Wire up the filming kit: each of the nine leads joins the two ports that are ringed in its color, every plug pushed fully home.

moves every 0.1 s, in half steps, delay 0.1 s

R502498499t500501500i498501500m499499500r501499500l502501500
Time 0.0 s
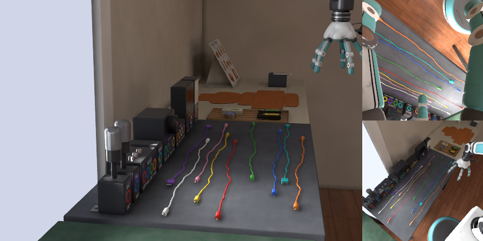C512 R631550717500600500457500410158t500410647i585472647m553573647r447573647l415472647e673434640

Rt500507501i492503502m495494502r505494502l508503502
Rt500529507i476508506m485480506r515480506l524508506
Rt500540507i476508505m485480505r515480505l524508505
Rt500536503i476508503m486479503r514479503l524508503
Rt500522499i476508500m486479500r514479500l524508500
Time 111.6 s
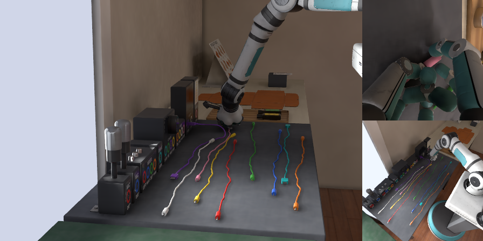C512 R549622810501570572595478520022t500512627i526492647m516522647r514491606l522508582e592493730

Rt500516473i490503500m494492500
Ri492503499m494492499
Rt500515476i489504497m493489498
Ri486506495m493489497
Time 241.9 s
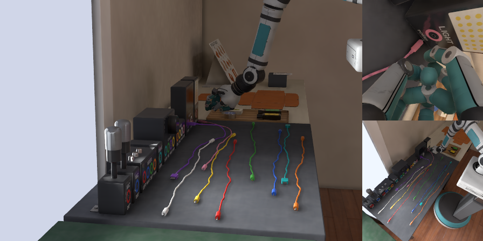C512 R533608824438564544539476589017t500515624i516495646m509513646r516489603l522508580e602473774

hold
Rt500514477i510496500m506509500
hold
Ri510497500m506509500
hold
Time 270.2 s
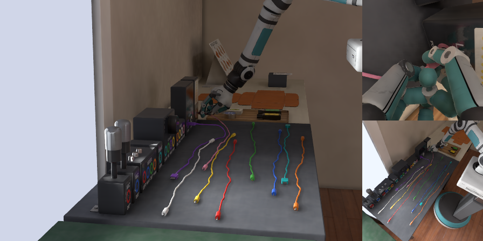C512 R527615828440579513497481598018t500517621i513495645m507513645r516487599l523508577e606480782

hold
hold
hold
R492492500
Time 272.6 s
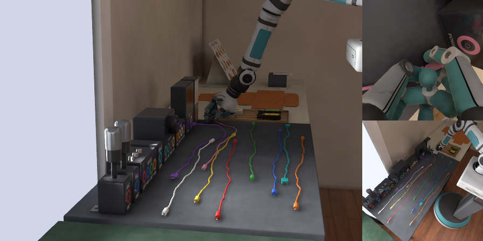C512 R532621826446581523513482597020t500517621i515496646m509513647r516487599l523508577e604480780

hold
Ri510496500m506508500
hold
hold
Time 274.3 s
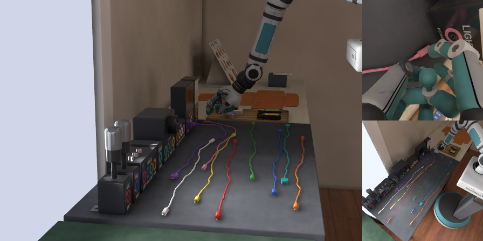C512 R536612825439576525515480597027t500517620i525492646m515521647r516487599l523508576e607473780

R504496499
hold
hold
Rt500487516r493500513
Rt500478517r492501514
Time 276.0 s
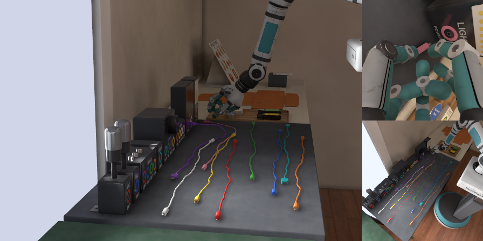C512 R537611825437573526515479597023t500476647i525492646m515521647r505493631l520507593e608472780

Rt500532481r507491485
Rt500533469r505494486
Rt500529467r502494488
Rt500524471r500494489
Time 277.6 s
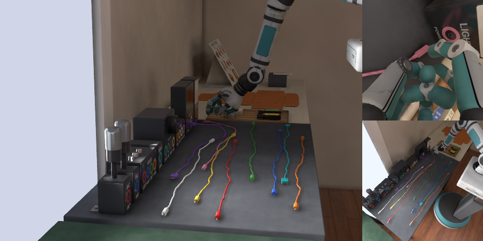C512 R534614826436572529518478596020t500511628i525492646m515521647r514490608l521508584e606476780

R492534501500504502500
R500526500t500516473
R502514500t500516473
Rt500516476
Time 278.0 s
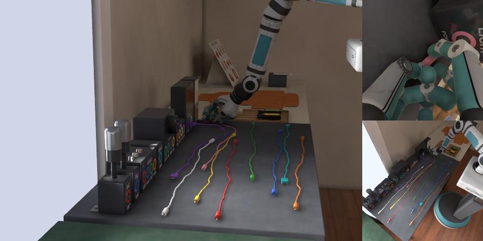C512 R532622827436570531522478595021t500512627i525492646m515521647r514491607l521508583e604485780

Rt500516476
hold
Rt500516475
Rt500516474
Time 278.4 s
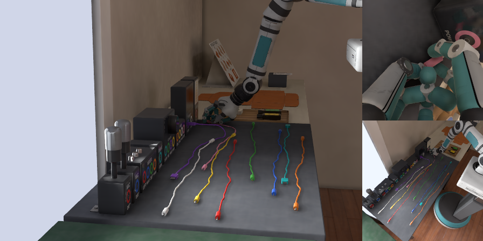C512 R532623827436570531522478595021t500512627i525492646m515521647r514491606l521508583e604485780

Rt500516473i490503501m494492500
hold
Rt500515476i492503500
Ri494503498m495491498
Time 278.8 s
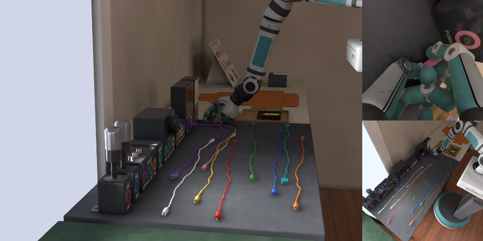C512 R532622827436570531522478595018t500512626i520493648m512518648r514490606l521508582e604485780

Ri491504496m494488496
R502502498500500500500t500515475i488506494m493485494
Rt500515474i487508493m493484491
Rt500516473i488510492m495484490
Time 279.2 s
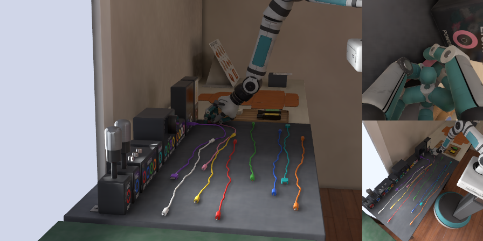C512 R532622827436570531522478595015t500512627i516493648m509515649r514491606l521508582e604485780

Ri488512491m498485491
R506506497t500516476i489514491m500485492
Ri490515491m502484492
Ri491517491m503483492
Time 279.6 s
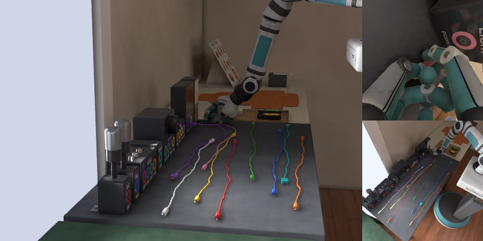C512 R531622827435570531522478595015t500512627i515493647m508515647r514490606l521508582e604485780

Ri491518491m504481491
R506500497t500515474i491518491m504480491
R504490499500496498500t500515473i490519491m503478491
R504476501499490496500
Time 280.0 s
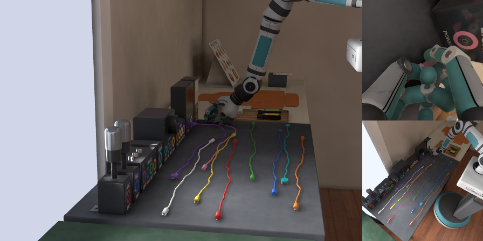C512 R532622827436570531522478595016t500513627i516494647m510515647r514490606l522508582e604485780

R504466501497484494500
R506468501497478493500
R505468503497474493500
R507470503499476492500
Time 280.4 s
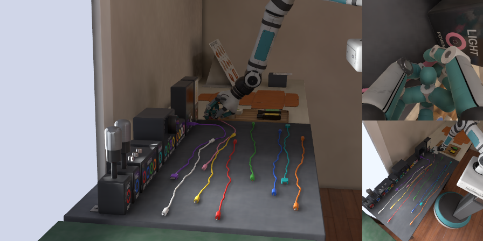C512 R532617827435573523510479597016t500513626i516494647m509515647r514490605l522508582e606480782

R508476500499480494500
R510484498499486496500
hold
hold
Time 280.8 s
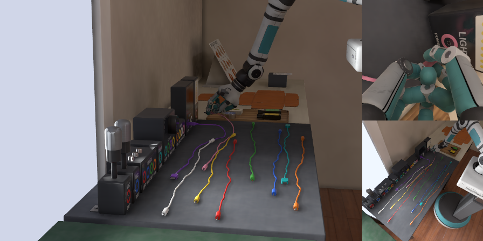C512 R534612827436576512494479598016t500513626i516494647m509515647r515490605l522508581e610475784

hold
R502498498
R500498498
R490502500
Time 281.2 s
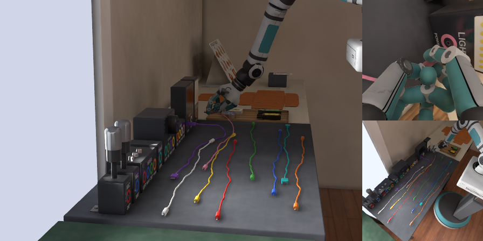C512 R534612827436576512494480598016t500513626i516494647m509515647r515490605l522508581e610476784

R478506500500498498500
R474506501
R476504503
R484502503
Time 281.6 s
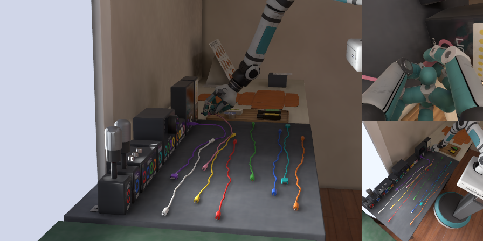C512 R529613827437577511493480598016t500513625i516494647m509515647r515490605l522508581e608479783

R488498502
R492496500
R494496499
hold
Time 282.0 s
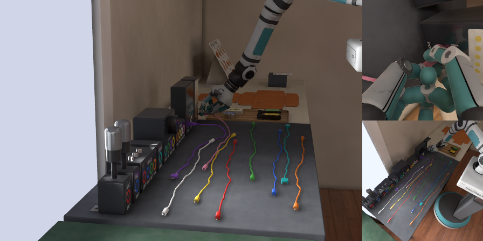C512 R526613828437577511493480598016t500513626i516494647m509515647r515490605l522508581e607480782

R500498498
R498498500
R498500502
R498498500
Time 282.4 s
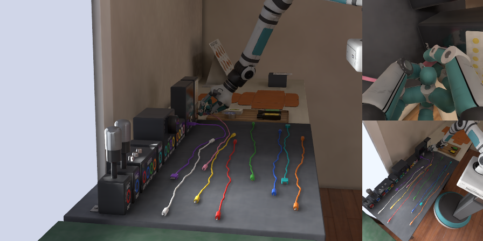C512 R526613828437577511493480598016t500513625i516494647m509515647r515490604l522508581e607480782

R494496499
R492494500
R492494500
R492494500
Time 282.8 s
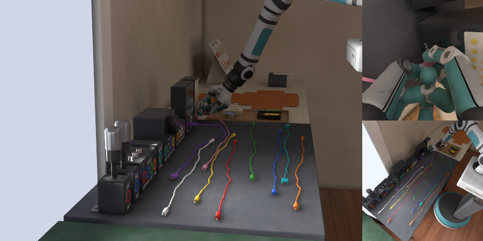C512 R525613828437577511493480598016t500513626i514494646m508514646r515490604l522508581e607481782

R494496499500500500500
hold
hold
R496496499501500504500
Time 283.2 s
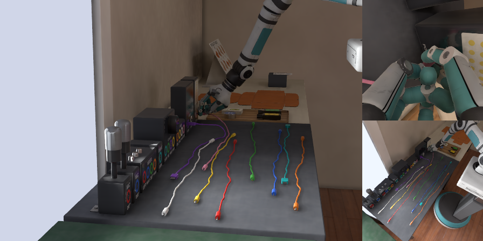C512 R525613828437577511493480598015t500513625i513493645m506514646r515490604l522508581e606481782

R494496499501500506500
R492496500501500508500
R492496501501500508500
hold
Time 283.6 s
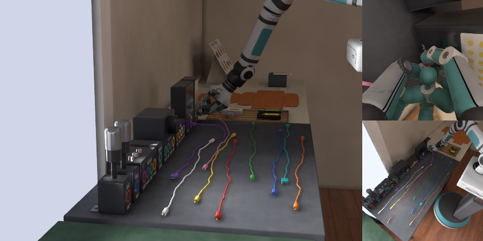C512 R524613828435575512494479598015t500513625i512493645m505514645r515490604l522508581e606481782

hold
hold
Ri499506501m504492501
Ri495510500m504486499
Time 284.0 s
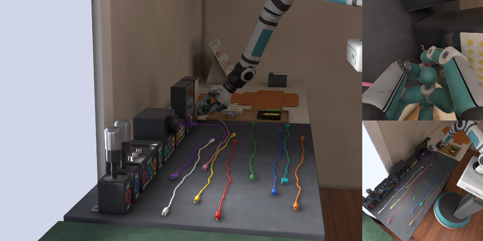C512 R524613829434574512495479598015t500513625i511493645m505514645r515490604l522508581e607482783

Ri494514498m507482498
Ri496518498
Rt500515476
Ri496518495
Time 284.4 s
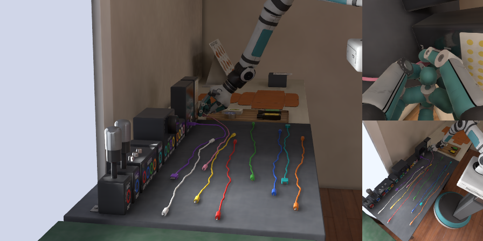C512 R524613829434574512495479598013t500513625i510491649m503512648r515489604l522508581e607482783

hold
hold
hold
R494490499
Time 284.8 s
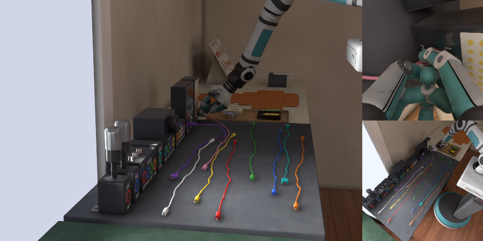C512 R524613829434574512495479598014t500514625i510491648m503512648r515490604l522508581e607482783

R492488500
R490486500
R490486500
hold
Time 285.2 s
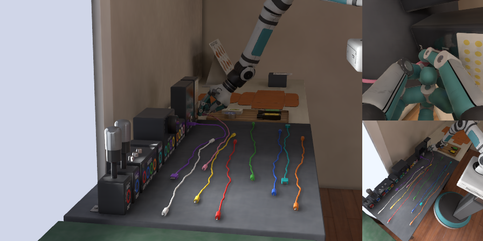C512 R524612829434574512495479598013t500514625i509491648m502512648r515489604l522508580e607481782

hold
hold
R490492502
R488490502
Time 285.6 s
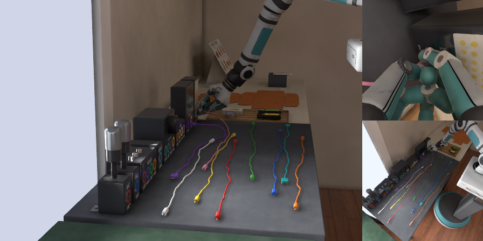C512 R523612829434574512495479598013t500514625i509491648m502512648r515489604l522508580e607481782

R486490501
R484490501
hold
Ri503499500m502503500
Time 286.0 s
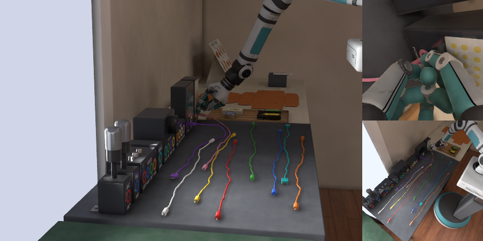C512 R521610829434574512495479598011t500514625i508497647m505507647r515489604l522508580e606480782

Rt500514475
hold
R500496500i504501501m505503501
R506488499t500514477i507502502m508505502
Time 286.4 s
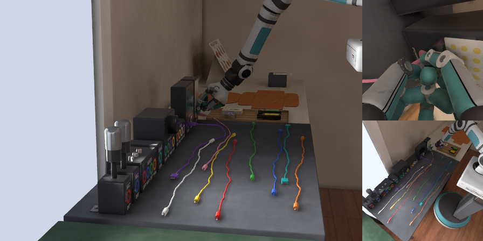C512 R521610829433574512495479598012t500514624i509495646m504508646r515489603l522508580e606481782

R514480499i509503502m510506503r497494490
R525480501i510504502m511506503
R535484503t500514476i504502501m507503503
R542490504t500514475i497499500m498499500
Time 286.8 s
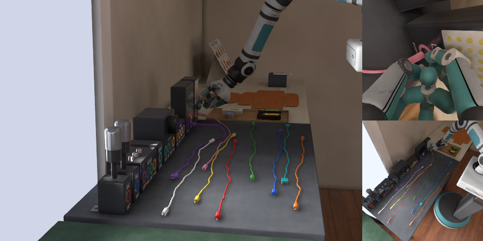C512 R525607829433573512495479598019t500514625i518499648m514514648r515489603l522508580e608477782

R544492506i494498499m493496499
R542496506m493496498
R536494505t500514477i497499499
R523496502
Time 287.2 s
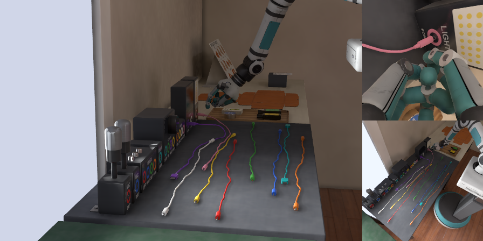C512 R534606831433573512495479598015t500514624i513497647m509511648r515489603l522508580e612473784

Rm499499499
Rt500514476m499499499
hold
Rt500514475i510497500m506508500
R502498500500500502500
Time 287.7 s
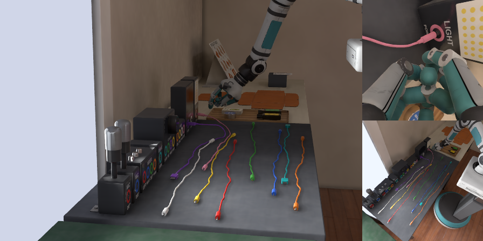C512 R535606831433573512495479598015t500514624i514496647m508511647r515489603l522508580e613472785

Rt500514477i510497500m506508500
Ri507498500m505506500
Rm503504500
hold
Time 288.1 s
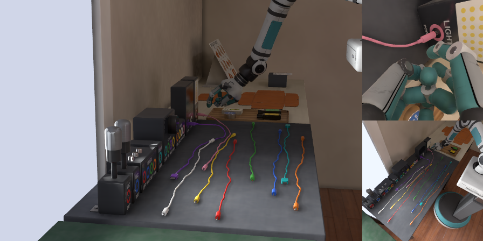C512 R535606831433573512495479598023t500514625i524492647m515520646r516489603l522508580e613473785

Rt500514475
hold
hold
Rt500514477
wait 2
R494498489499502494500
R486500480497506486500t500513476
R481506475497506482500
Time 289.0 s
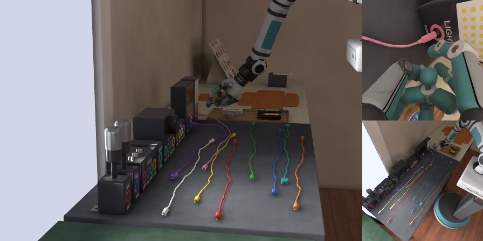C512 R535606831434574512495479598024t500515625i525492647m516521647r516489603l522508580e612472784

R483514477497506482500
R489520484497504486500
R497522493498502490500
R502526498499502492500
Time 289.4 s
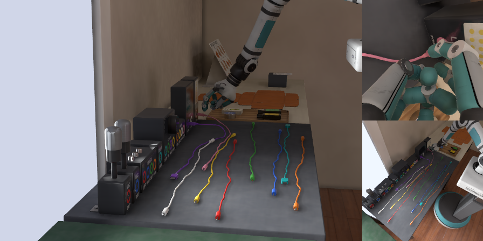C512 R531610826445582513496482598024t500514624i525492647m516521647r516489602l522508579e607474780

R502522502499502492500
R502514500
hold
hold
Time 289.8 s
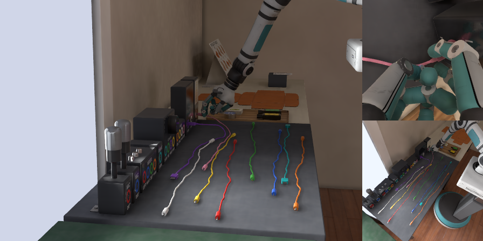C512 R531615826449585512497484599024t500514624i525492647m516521647r516489602l522508579e606477780

hold
R502498498
R502500498
hold
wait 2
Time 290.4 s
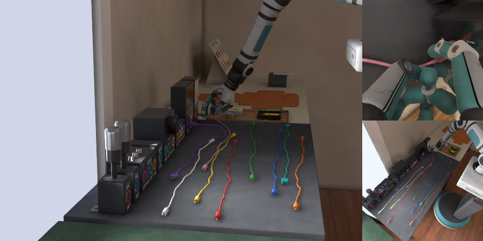C512 R531615826449585513497483599024t500514623i525492647m516521647r516489602l522508579e606477780

Ri491503500m494492500
hold
hold
hold
hold
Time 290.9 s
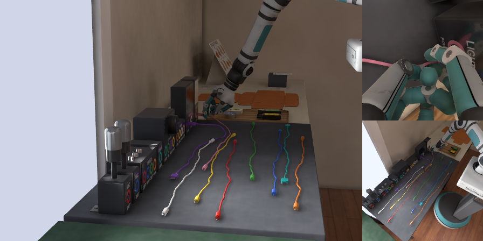C512 R531615826449585513497483599018t500515624i517495647m510514647r516489602l522508579e606477780

Rm498497499
Ri498500499m498496499
Ri497500499
Ri496501499
Ri496502499
Ri496503499m501498498
Ri497503499m502499498
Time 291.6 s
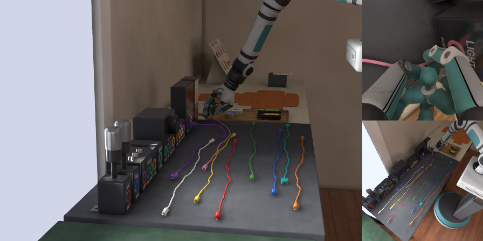C512 R531615826449585513497483599017t500515623i515494647m508512647r516489602l522508579e606477780

hold
R500500500i500503498m503499499
R496500501i501502498m503498500
R494498501i503502499m503498502
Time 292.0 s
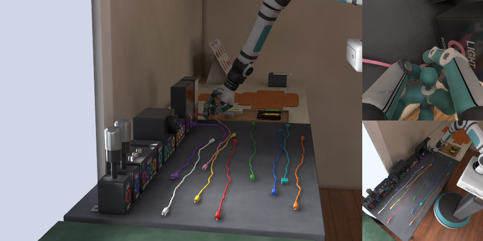C512 R531615826449585512497484599018t500515623i514495646m509513645r516488601l522508579e606478780

R492496501
R493492503
R494490503
R496488503t500513477i501500503m501501500
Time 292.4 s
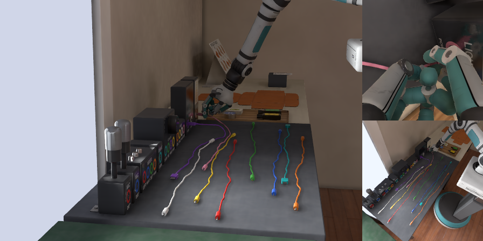C512 R530615827449585512497484599017t500515623i515495645m509512647r516489602l522508579e606478780

R496488503i500501503
Ri500502503m504503501
Ri504504503m507503501
Rt500513478i507505502m509502501
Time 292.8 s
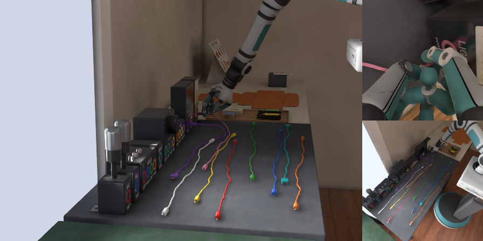C512 R530614827449585512497484599018t500515623i512494647m508514646r516488601l522508579e606477780

Ri510505501m510501502
hold
hold
Ri501500500m499497501
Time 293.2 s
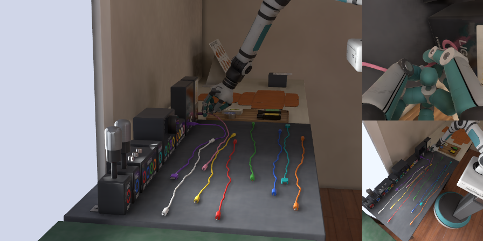C512 R530614827449585512497484599019t500515624i515495647m511515646r516489602l522508579e606477780

Rt500513477i493503500m494492500
Rt500513478i491505499m494492499
Ri492507499m495491499
Ri492510498m498489498
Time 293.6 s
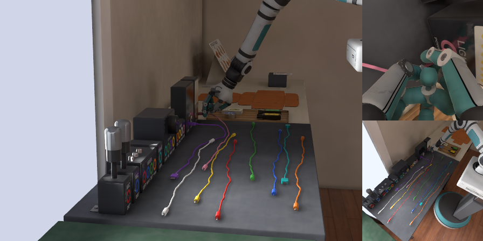C512 R529613827449585513497483599015t500515623i509494647m505511647r516489601l522508579e606477780

Ri493512497m500487498
Rt500513477i493515495m502483496
Ri494516493m502480493
hold
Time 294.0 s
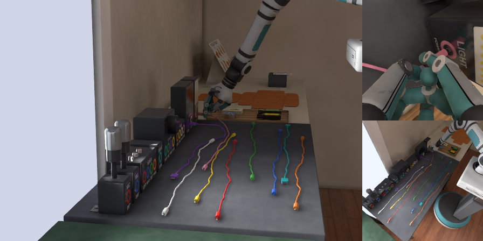C512 R529613827449585513497483599015t500515623i507495649m504510650r516489601l522508579e606477780

hold
Rt500513478i505503499m507501500
Ri509504500m512504501
Ri511505500m514503501
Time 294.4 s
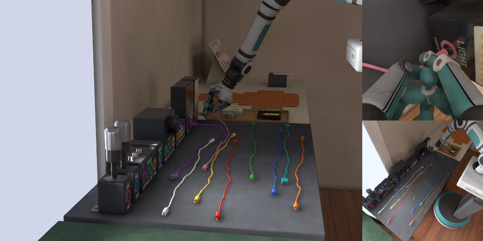C512 R529613827449585513497483599015t500516623i509495648m505511649r516489601l522508579e606477780

Rt500512477i506508499m514500500
Ri502509499m509494497
Ri497510499m505489496
hold
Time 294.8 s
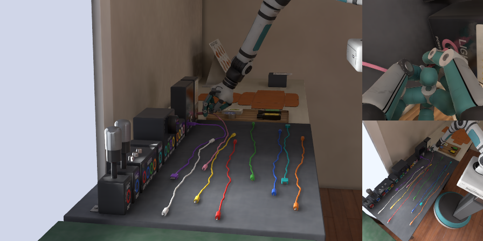C512 R530613827449585513497484599018t500515622i512497646m509512647r516488601l522508578e606477780

hold
R495498497497498496500i497500500
R493498497496498491500i496500499
R496498501498500488500i494502498
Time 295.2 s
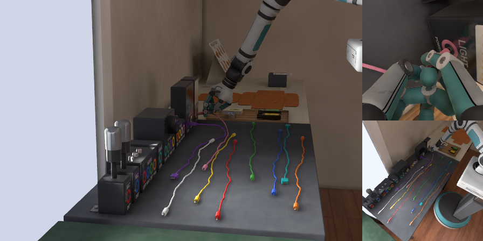C512 R530613827450586512496484599016t500516622i509496647m507510647r516488601l522508578e606477780

R498498500500500490500i494507497
Ri494511496
Ri494515494
hold
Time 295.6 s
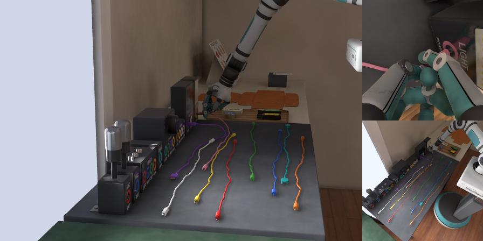C512 R529614828455589511495486599014t500515622i507494648m506507645r516488601l522508578e605478779

hold
hold
R496498501i501503499
R492498501501500504500i502505498
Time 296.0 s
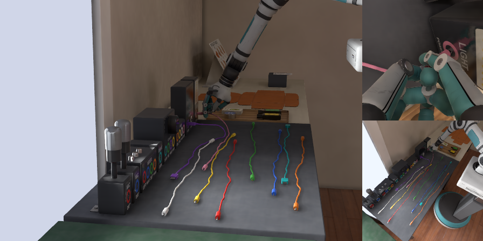C512 R529614827455589511495486599014t500515623i507496647m505508645r516488601l522508578e605478779

R490498502i503507498
R488496502501500504500i504511497
Ri505515499
Ri505515501
